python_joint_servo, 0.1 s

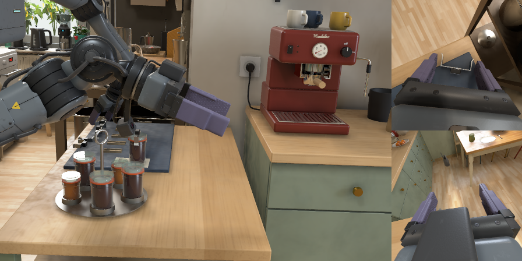R joints -8 22 -6 134 11 -59 16, 526 -291 1134, 93 -9 -36, -10 -100 1, 94. L joints 59 75 -122 57 -57 -1 47, 126 786 832, -48 33 -82, 57 82 -1, 80. Torso joints 514. Base. Camera 472 -960 1302, 2 96 -28, 100 -1 4
right.servo_j([-0.132, 0.388, -0.101, 2.347, 0.184, -1.025, 0.275])
right.gripper.move(0.094)
left.servo_j([1.027, 1.310, -2.129, 0.988, -0.995, -0.024, 0.816])
left.gripper.move(0.080)
torso.move(0.514)
base.move(0.000, 0.000, 0.000)

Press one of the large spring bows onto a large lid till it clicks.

left.gripper.move(0.040)
